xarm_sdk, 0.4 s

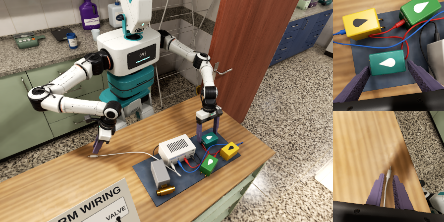R 321 -442 68, -22 -32 -92, -82 57 0, 23. L 630 37 51, 23 -6 -97, -24 -97 0, 99. Base. Camera 952 -699 919, -47 56 -68, 71 70 8
right.set_servo_cartesian([321.1, -442.5, 68.1, -179.8, -22.8, -124.5])
right.set_gripper_position(152)
left.set_servo_cartesian([629.8, 36.9, 51.1, 179.7, -13.8, -14.1])
left.set_gripper_position(655)
base.move(0.0, 0.0, 0.0)

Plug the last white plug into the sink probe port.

left.set_servo_cartesian([629.7, 36.9, 51.0, 179.7, -13.8, -13.6])
left.set_gripper_position(522)
